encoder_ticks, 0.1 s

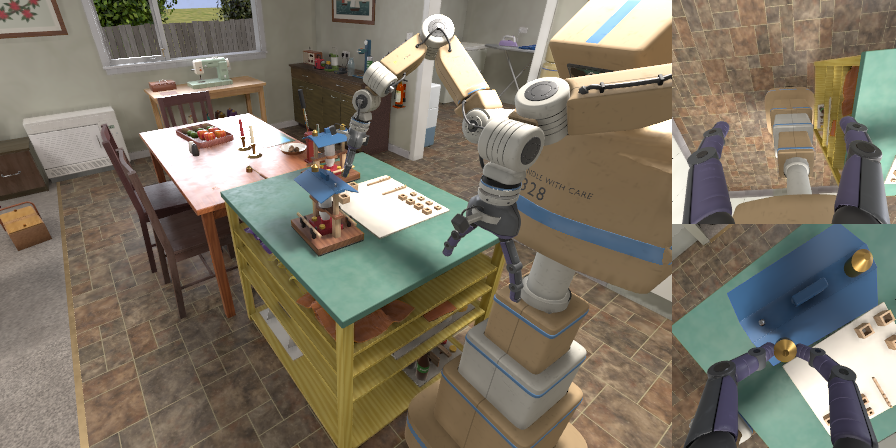R joints 6 135 -31 116 -40 17 -119, 279 -590 272, 22 -15 -96, -58 -82 0, 19, tips 0 -17 145, 0 18 146. L joints 139 -12 -132 74 -49 59 -89, 408 42 344, 0 0 -100, 0 -100 0, 126, tips 0 75 146, 0 -74 147. Torso joints 567. Base. Camera 892 342 768, -44 -72 -53, -85 53 -2
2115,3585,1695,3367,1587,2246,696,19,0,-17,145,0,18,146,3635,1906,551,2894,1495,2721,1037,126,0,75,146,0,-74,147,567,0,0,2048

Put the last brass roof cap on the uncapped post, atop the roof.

2076,3568,1784,3360,1548,2248,707,4,0,8,133,0,-19,125,3636,1906,551,2893,1494,2723,1037,126,0,75,146,0,-74,147,567,0,0,2048
